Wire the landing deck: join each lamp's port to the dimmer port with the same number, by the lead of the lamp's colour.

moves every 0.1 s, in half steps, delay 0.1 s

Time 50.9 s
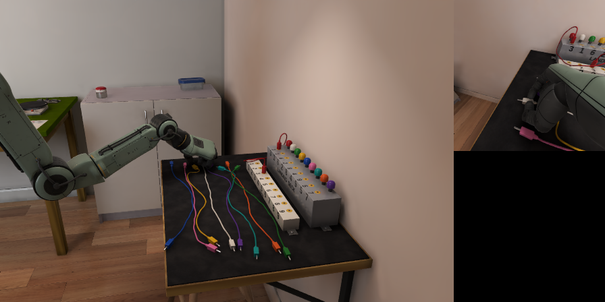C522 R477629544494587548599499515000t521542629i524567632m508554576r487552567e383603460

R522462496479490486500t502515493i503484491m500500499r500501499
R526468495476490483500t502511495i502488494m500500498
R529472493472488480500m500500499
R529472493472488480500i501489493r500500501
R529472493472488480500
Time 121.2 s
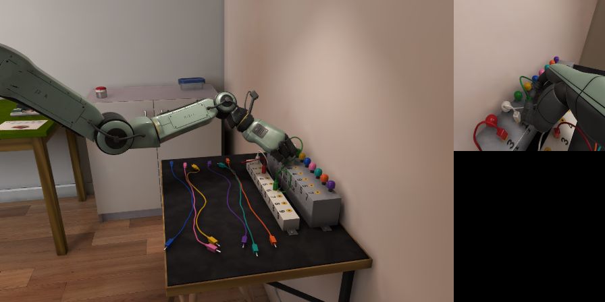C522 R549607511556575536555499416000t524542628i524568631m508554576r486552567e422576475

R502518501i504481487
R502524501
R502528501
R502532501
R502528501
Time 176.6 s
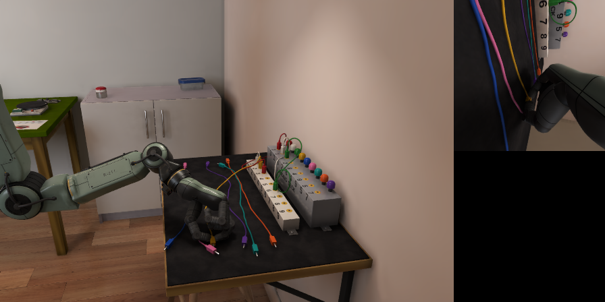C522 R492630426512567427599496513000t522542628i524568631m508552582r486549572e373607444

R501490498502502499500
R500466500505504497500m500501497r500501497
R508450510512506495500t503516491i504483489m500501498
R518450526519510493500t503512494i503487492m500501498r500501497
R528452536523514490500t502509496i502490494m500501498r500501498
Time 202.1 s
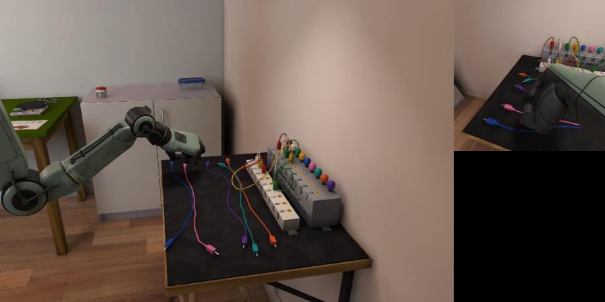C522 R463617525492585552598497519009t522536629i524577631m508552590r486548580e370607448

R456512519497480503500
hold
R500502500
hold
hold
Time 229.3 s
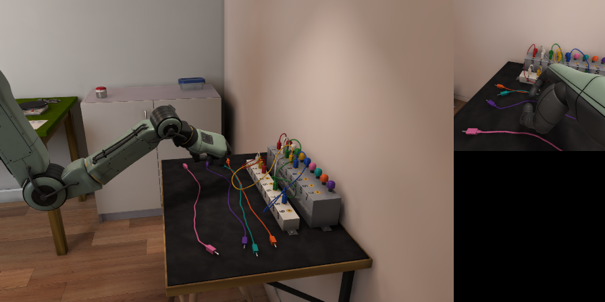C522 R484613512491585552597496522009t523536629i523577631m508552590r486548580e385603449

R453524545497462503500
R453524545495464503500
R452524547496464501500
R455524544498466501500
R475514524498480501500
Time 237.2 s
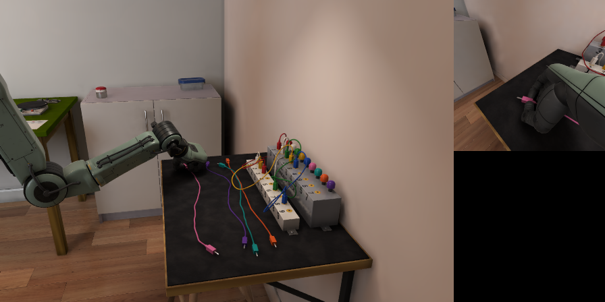C522 R463631536472587542583500556000t522541627i525568630m508552587r486548577e382604453

Rt503520490i504480488m500500496r500500497
Rt503519491i504482489m500500496r500500497
Rt502515494i503485492m500500496r500501497
Rt502510496i502489494m500500496r500501497
R501498498t502509496i502491494m500500496r500501497
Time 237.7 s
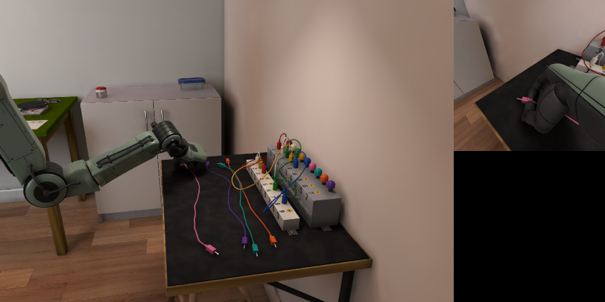C522 R463631536472586542583500556000t521542628i524567631m508552581r486549572e382604453

R502478499499496496500m500500496r500501497
R504458499498494491500m500501497r500501497
R514456493498490485500
R524464488498484477500m500502499r500502499
R531470484497482472500
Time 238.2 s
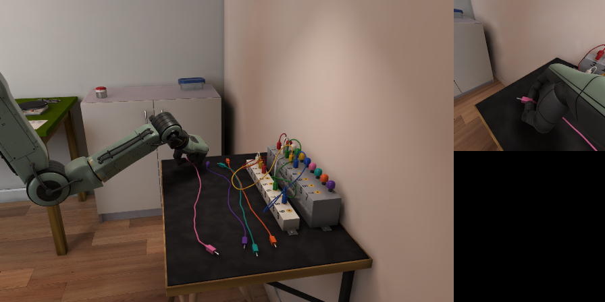C522 R465624534478589539579493561000t522542628i525568631m508553576r486550568e383603454

R536474481495482472500
R538476481493480471500i502489494
R538476481496480470500t503512495i503487493
R536476481496482470500t503514493i503486491
R536476481496482470500t503516492i502484490
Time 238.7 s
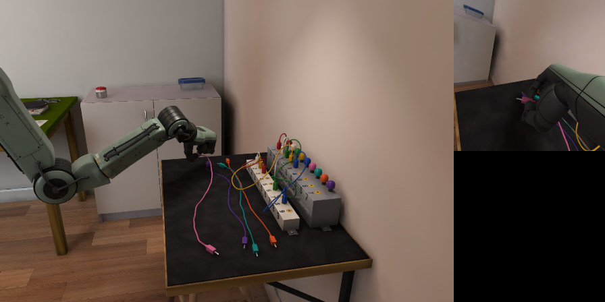C522 R476617529497595532562476575000t522542628i527567631m508554575r486552568e389602454

R537476479496480470500t503518491i501482488
R537478479496480470500t503520489i501480486
R537478479496482470500t505520489i503480486
R536478481496482470500
R537480479496480470500
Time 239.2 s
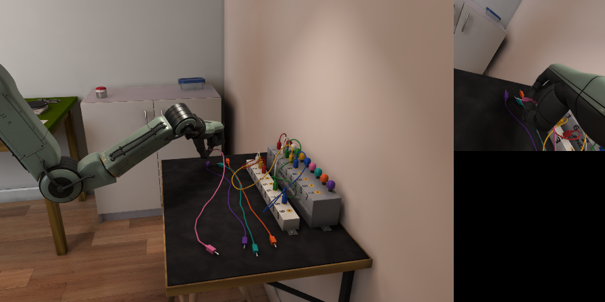C522 R489609523522593530535464586000t522542628i525567631m508554575r486552568e395600453

R537482477496480470500
R537484477496482470500
R537484477496482470500
R538484475494480469500
R536488472494480469500
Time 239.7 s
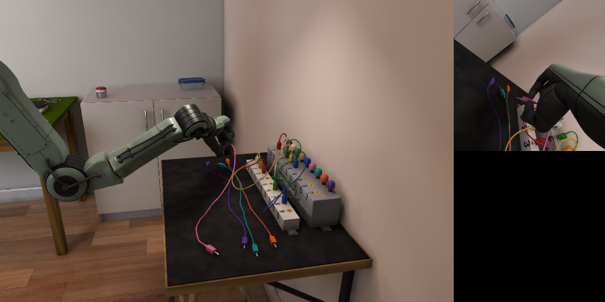C522 R499605517541586532510461592000t522542628i524567631m508554575r486552568e399598451

R538488473496480470500
R538490473496480470500
R539490471496482470500t503518490i504482487
R539492471496482470500t503520489i504480486
R539494471495480472500t503517492i504483489r500500499
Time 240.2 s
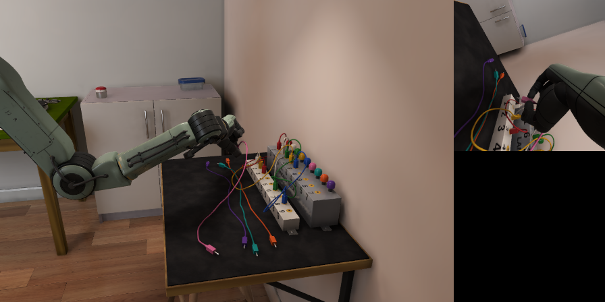C522 R510601509558572537482467593000t523542628i525567631m508554575r486552568e406595448

R539494469493480471500t502512494i502487492m500500498r500501498
R539494469494482469500t502508496i502490494
R539494469496482470500t502509496i502491494m500500499r499500500
R539494469496480470500m500500501r500499501
R538494473495482472500
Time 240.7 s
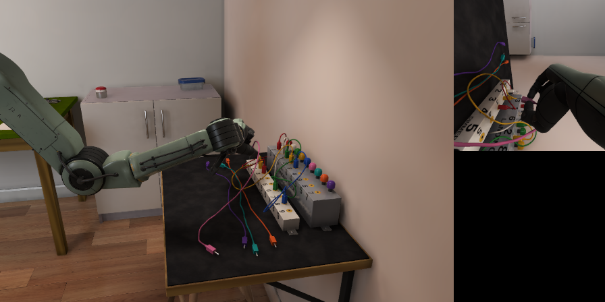C522 R522599501569556546457480588000t523542628i525567631m508554574r486552566e415590444

R523496483496490482500
Rt500510496i502489495m500500501
hold
hold
R500500500
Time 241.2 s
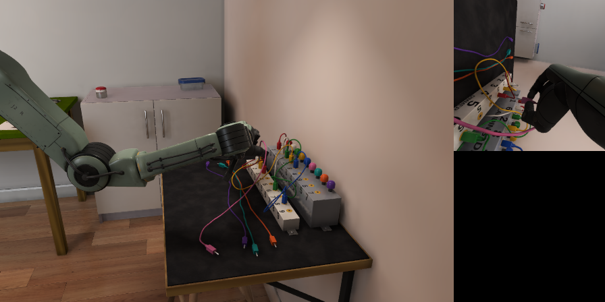C522 R526598498571549550449487585000t522542629i525567632m508554576r486552567e419586442

hold
hold
R519512507498500499500
R538524512t502511495
R534530511499500498500t502512495i502488493
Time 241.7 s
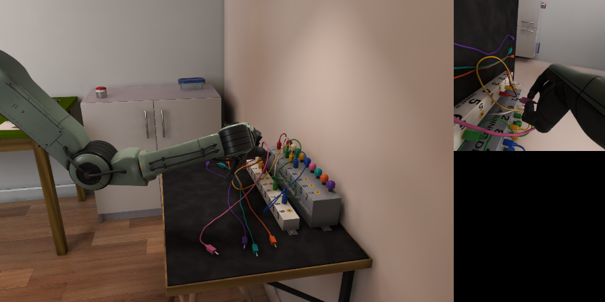C522 R529600499571549550449488585000t522542629i525567632m508554576r486552567e421585442

R519532505t503514493i503486491
R506532502t503517492i504484490
R500532500t502516492i503484490
R500534500t502512495i503488493m500500499
R501532498t502511495
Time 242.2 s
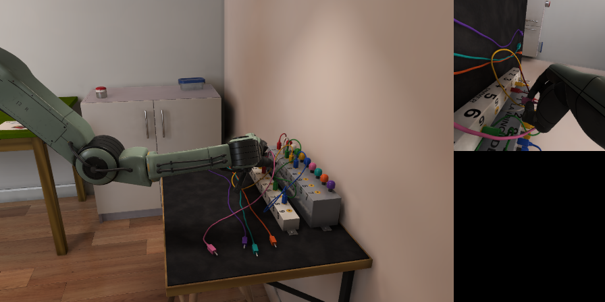C522 R533610501572549549449489585000t521542628i527567632m508554575r486552567e424582443

R503526495i500489493
R507518489m500500501
R510508486t502512495i500488493
R511502489t502511495
R499498502
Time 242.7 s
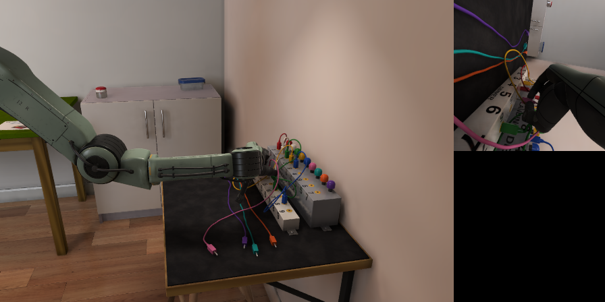C522 R535614498572549549449489585000t521542629i524567632m508554576r486552567e426581442

R488498513i502488493
R489500511
hold
hold
hold
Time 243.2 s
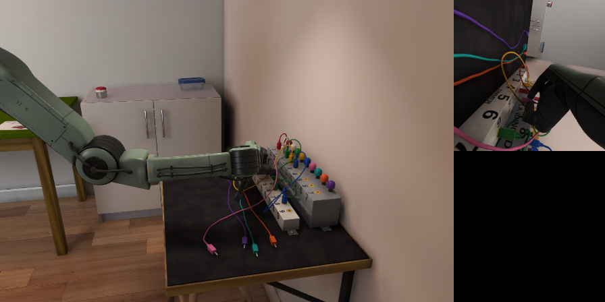C522 R533614500572549549449489585000t521542629i524567632m508554576r486552567e425582443

R502500501501500502500
R502502501503500503500
R500506500
R500510500502500501500
R500508500
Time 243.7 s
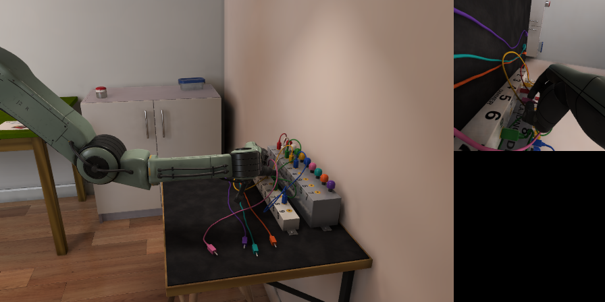C522 R533615500571549550449487585000t521542629i524567632m508554576r486552567e425581443

R500506500
R499506502
Rt503513494i503486492
Rt503515493i503484491
Rt504517491i504483489
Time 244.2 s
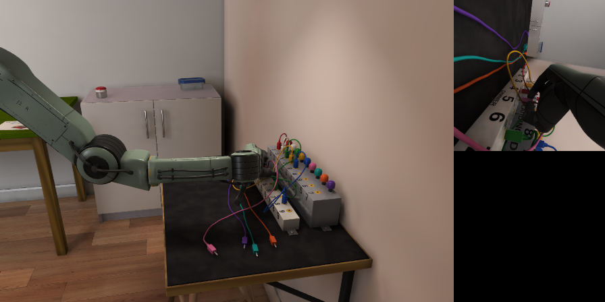C522 R533616500571549550449486585000t521542629i525567632m508554576r486552567e425581443

Rt503519490i503481487
Rt503515493i502485491m500500499
Rt503511495i502489493r500501499
hold
Rr499500500
Rr500499501
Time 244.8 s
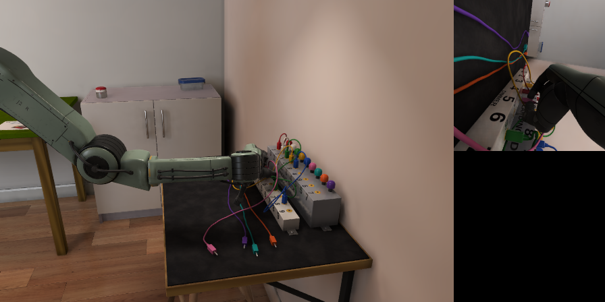C522 R533616500571549550449486585000t521542629i524567632m508554575r486552566e425581443

R500502500
R500510500501500502500
R500518500505500503500
R500522500507500504500t503513494i503486492m500500501
R498526499507500506500t503516493i503484491
R498526499507500506500t504518491i504482489
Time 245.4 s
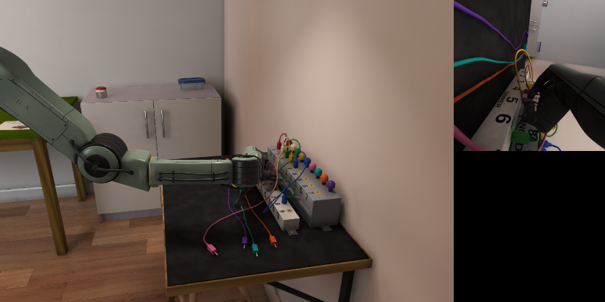C522 R533618500570549552449483585000t520542628i525567632m508554575r486552567e426580442

R498530499505500503500t505519490i503480487
R498532501503500503500t507521489i504478485
R499532502t508522489
Rt509521489i505477484
hold
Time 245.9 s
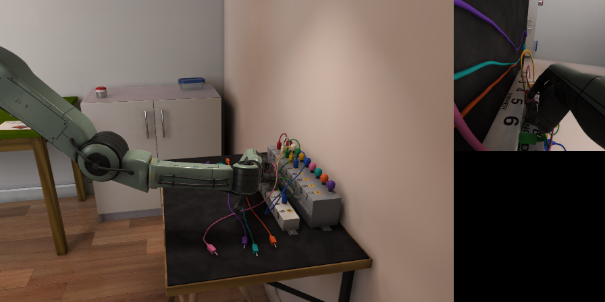C522 R533619499570548554450478584000t516543627i524568632m508554576r486552567e428579442

hold
R499512502t509520490i505479485r500500501
R499500502t508511495i503488491m500499505r500499504
R499498502t505499499i500502496m500499507r500497508
R499500502502498501500t505493501i499509498m500498510r500498507
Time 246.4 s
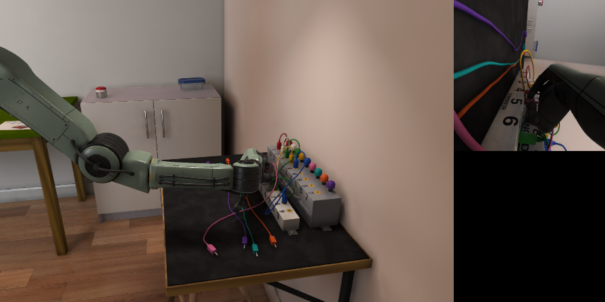C522 R533619499569549553450478584000t517543628i525567632m508554579r486551570e427580442

Rt505492502i498510500m500500507r500499507
R498498499t505493502i499509501m500500506r500499505
R500482500i499503500
R501464498r500500502
R499456498t501499500i500499500
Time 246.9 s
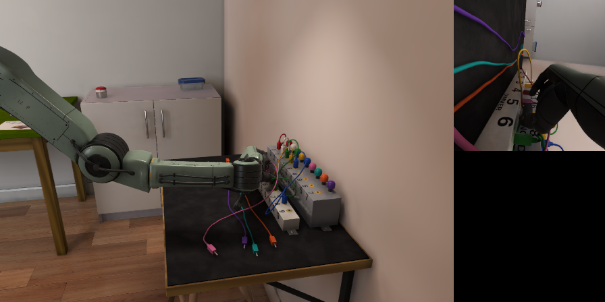C522 R533616500569549554450478584012t524534629i523578630m508553589r486548579e427580442

R497456497t500501500i500498500
R493460494t499502499
R486462490i500499500
R476468481t498501500
R467474470500502500500
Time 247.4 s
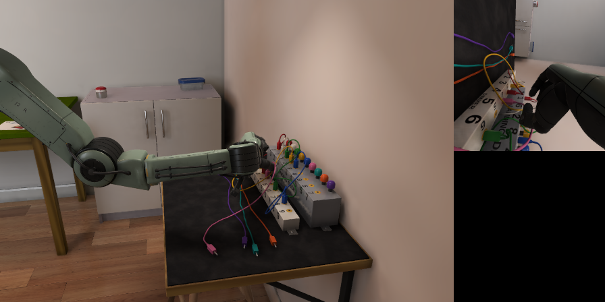C522 R530605498569549554450478584010t523536628i523576630m508553589r486549580e424582441

R467474460499512502500
R473470453499520504500
R479468449498528506500
R482468445498534506500
R485468442498536506500
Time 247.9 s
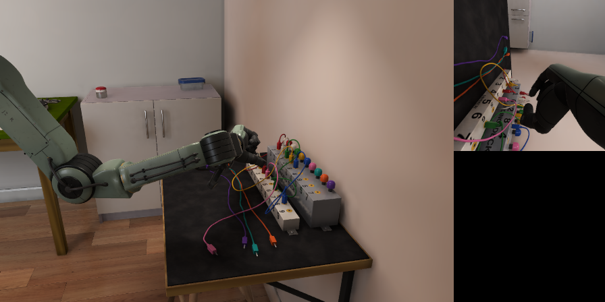C522 R523597485575552540467478592010t522536629i523576630m508553589r486549580e412592438

R485468442498536506500
R483474446497536505500
R481480447497538505500
R479488449497538505500
R476496450497536505500
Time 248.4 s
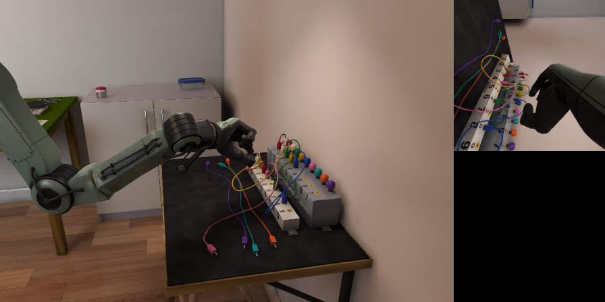C522 R518590467581557510502479598010t522536629i523576630m508553589r486549580e399599437

R473506453497536505500
R473514455498538508500
R468524456498538508500
R466530458497536505500
R465536460495536505500
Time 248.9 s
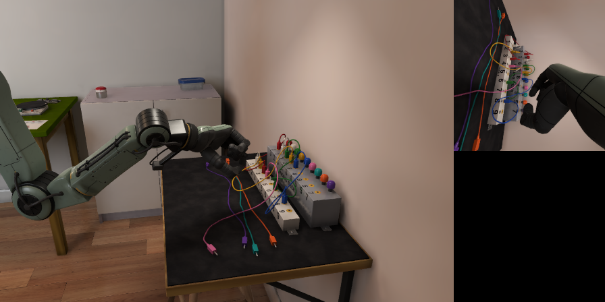C522 R510594453576562481538482591010t522536629i523576630m508553589r486549580e386604438

R465540462496536507500
R465542462496538507500
R465542462496538507500
R463542459497536505500
R463542459497536505500
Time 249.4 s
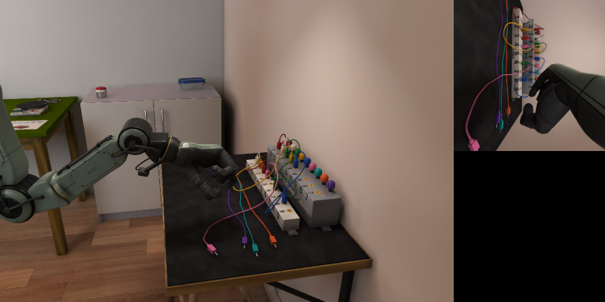C522 R499605441560566455568488573010t522536629i523576630m508553589r486549580e372607440

R465542460496538507500
R467542460496538507500
R466544458496536507500
R469540463496534507500
R481524478497522505500
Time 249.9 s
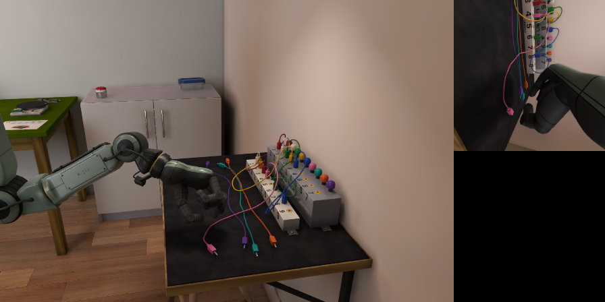C522 R489617428537567436589494545010t522536629i523576630m508553589r486549580e363608441

R493508494
hold
hold
R510514484
R519530468
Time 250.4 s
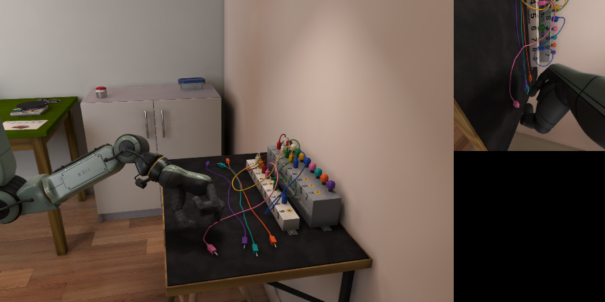C522 R487619426531567433592496539010t522536629i523576630m508553589r486549580e362608441

R519534468
R515528475500502500500
R510522486
R503520495
R501520498
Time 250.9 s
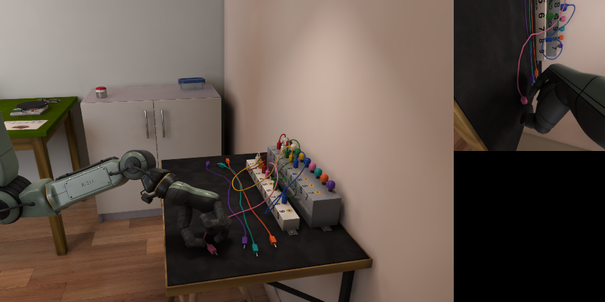C522 R491627419530567432592496538010t522536629i523576630m508553589r486549580e364608440

R501518498
R501510498
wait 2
Rt501500500
Rt501501500i500499500
Rt501504500i501495500
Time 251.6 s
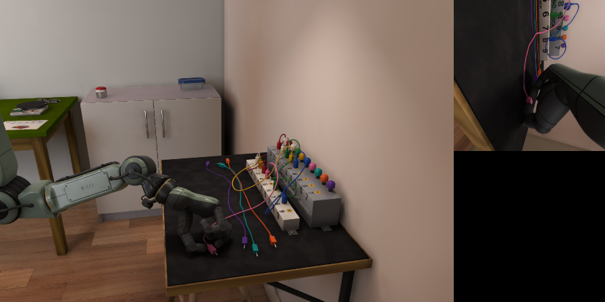C522 R491630418531567432592496538009t522536629i523576630m508553589r486549580e363608440

hold
Ri501495500
Rt500502500i500495500
hold
Rt500503500i500495500
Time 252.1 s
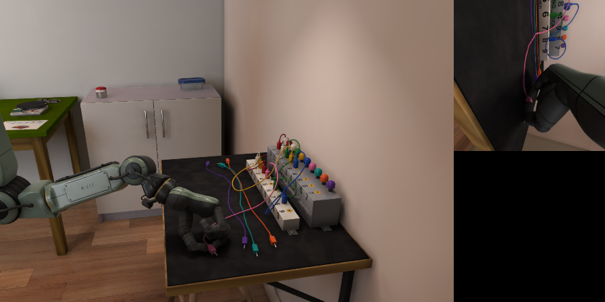C522 R491630418531567432592496538002t522540629i524570631m508553589r486549580e363608440

Rt501502498i501497498r500500499
Rt501510494i502490494m500500497r500500497
Rt503517490i504483489m500500496r500500496
Rt502518490i504482488
Rt502519490i504480488m500500496r500500497
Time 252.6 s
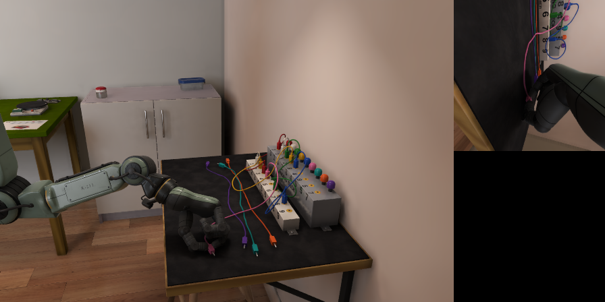C522 R491630418531567432592496538000t523542627i524568630m508553586r486549577e363608440

Rm500500496r500500497
Rm500500496r500500497
Ri504480487m500500496r500501497
R500498500m500500496r500501497
R502480501504502499500
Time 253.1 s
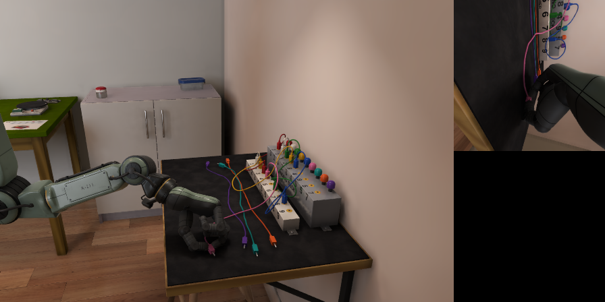C522 R491629418531567432592496538000t522542628i525568631m508553580r486549572e363608440

R505456503509504496500t503518491i504481488m500501497r500501497
R513450512516510496500t502514494i503485491m500501497r500501497
R521454520522514494500t501509496i502489493m500501497r500501497
R530460529525518492500t501508497i501490494r500501498
R532462534527520493500r500502499
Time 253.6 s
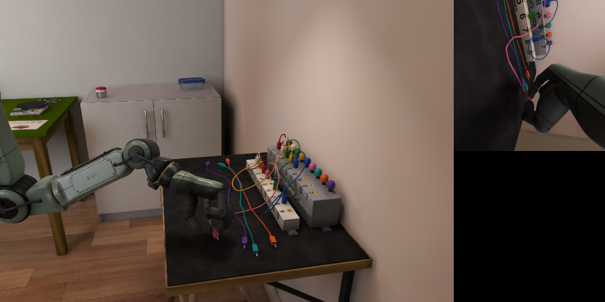C522 R495619422528575440595487529000t522542628i525568631m508554575r486551567e369607441

R532462534529518491500m500500501r500501500
R532462534529518491500t502511495i503488492
R531464531529518491500
R531464531529518491500t501509496i501490494
R532464534529518491500t501511495i500488492
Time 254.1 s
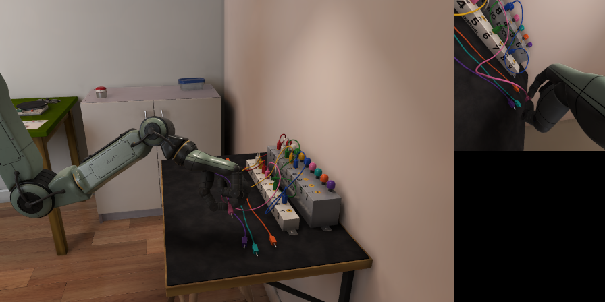C522 R503609432525587458597475506000t523542628i527568631m508554575r486552567e382605443

R532462534529520491500t501509496i501490494
R530466533529520491500t502511495i503488493
R530468533529518491500t502514494i503486491
R530470533529518491500t502515492i502484489
R532474534529518491500t502517491i501482488
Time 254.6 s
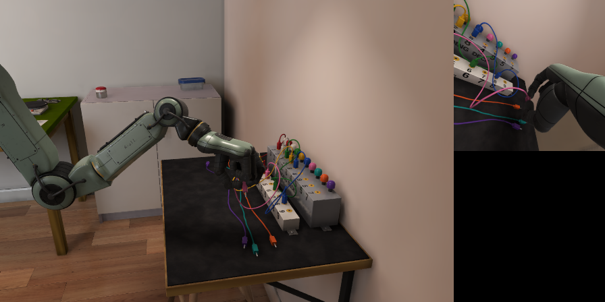C522 R513599443527594482592469477000t523543628i527568631m508554576r486552567e396600446

R532478535527518491500t503519490i502480486
R532480535527518491500t503519490
R533482538529520491500
R533486538529520491500
R533490538529518491500
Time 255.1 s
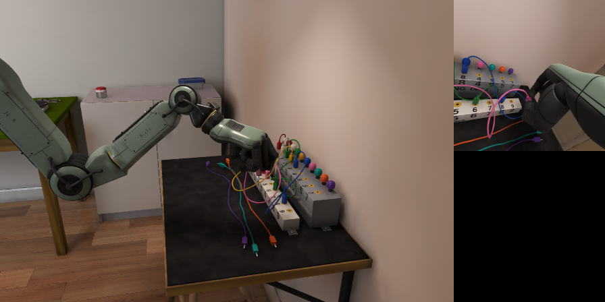C522 R522595453533594500584471454000t522542628i524568631m508554576r486552567e403596449

R533492540529518491500
R535496540529518491500
R535500540529518491500
R534500542529518491500
R534500542528520489500
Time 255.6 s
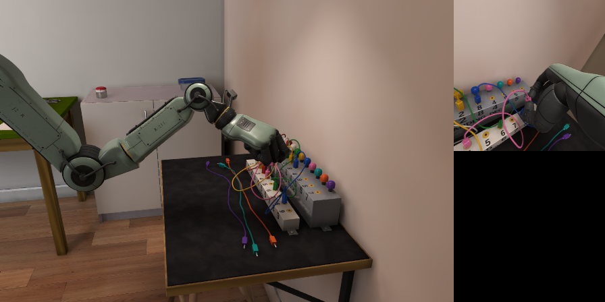C522 R532593466542589520572481433000t522542628i524568631m508554576r486552567e410592453

R534502542528520489500
R534504542529518491500
R534504542529518491500
R530502541527518491500
R518502526518512496500
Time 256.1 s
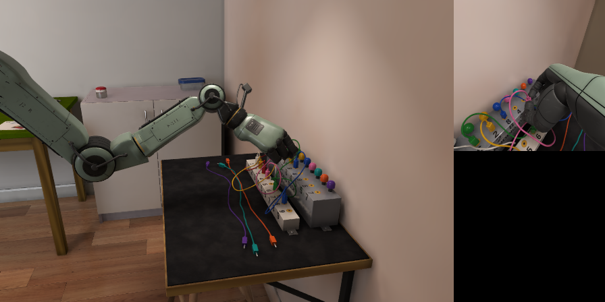C522 R542594478554577534557496418000t522542628i524568631m508554576r486552567e415588458

Rt503518491i504481487
Rt503516492i504483488
Rt503511494i503487491m500500499r500501499
Rt502507497i502490494
hold
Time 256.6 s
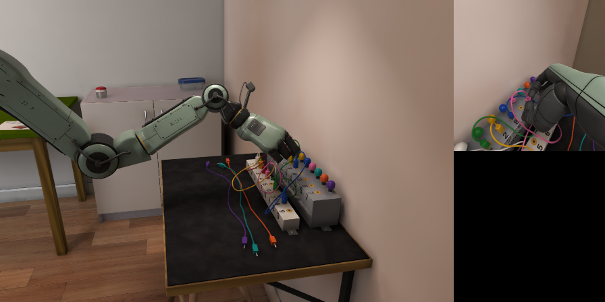C522 R544594480556574536554500416000t523542628i527568631m508554575r486553566e416586460

Ri500490494r500499500
hold
hold
hold
hold
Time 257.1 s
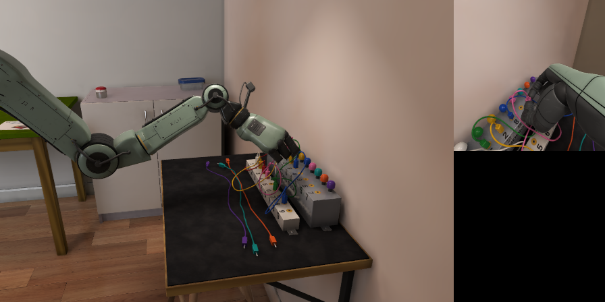C522 R544594480556575536554500416000t523542628i525567631m508554575r486552566e416586460

hold
hold
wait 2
R526508505501500498500
R549516509
R552520508499500498500t501509496i502490493m500500501r500500501
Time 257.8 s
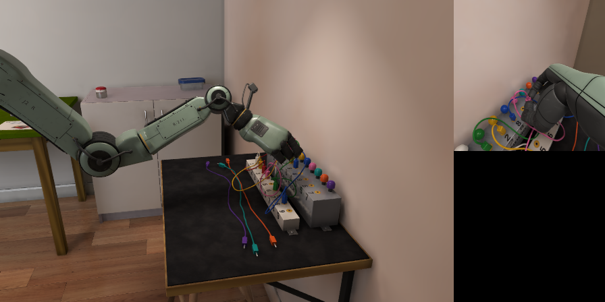C522 R547595481557574536554499416000t523542628i525567631m508554575r486552566e418585460

R540526507t502511495i503488492
R522532504501500498500t502514494i503486491
R508534500t502515493i503484489
R501524498
Rt501512494i501488493m500500499r500500499
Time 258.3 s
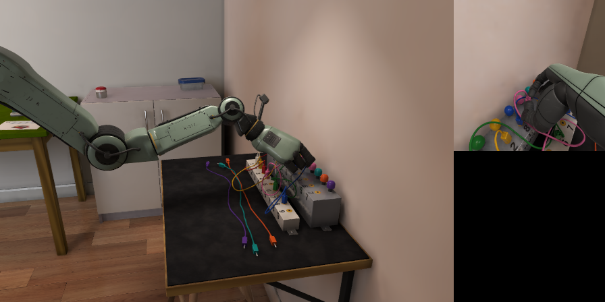C522 R555603482557574536554499416000t523542628i525568631m508554576r486552567e422581461

Rt501510495i502490495
hold
hold
hold
hold
hold
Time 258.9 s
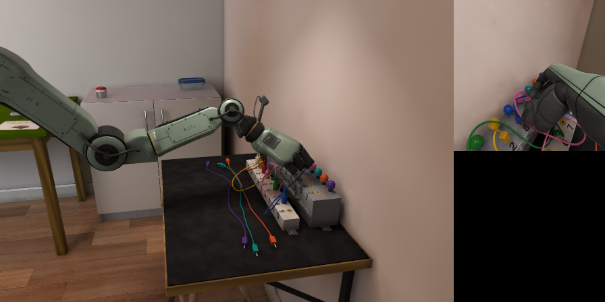C522 R555603482558574536554498416000t522542628i525568631m508554575r486552566e422582461

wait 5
R500502500
R500506500
R500512500499500502500
R500514500
R500512500
R500512500
